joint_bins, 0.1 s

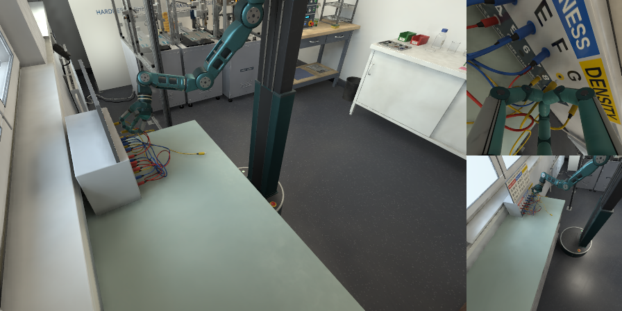R joints 12 33 71 36 -91 42, 680 -44 130, 67 -3 -74, 33 -88 34, 1, tips 0 -10 138, 5 3 134, -9 5 138. Torso joints 789. Base. Camera 770 1008 792, -41 -65 -64, -86 52 2

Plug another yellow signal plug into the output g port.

128 133 120 128 127 128 0 128 128 128 128 128 128 128 128 128 128 128 128 128
